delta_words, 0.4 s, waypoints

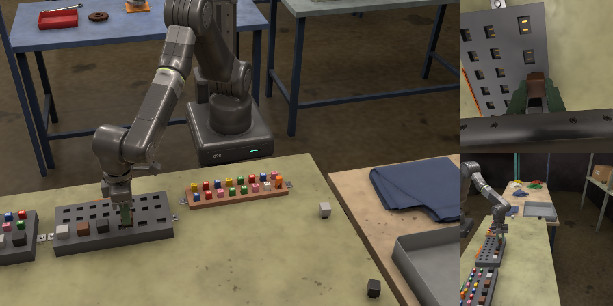R -262 887 925, 1 100 0, 20 0 -98, 25. Base. Camera 971, 0 60 80, 100 0 0

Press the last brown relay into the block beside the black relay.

R left 15 down 5 away 5 ccw 2 close 25 B500500500
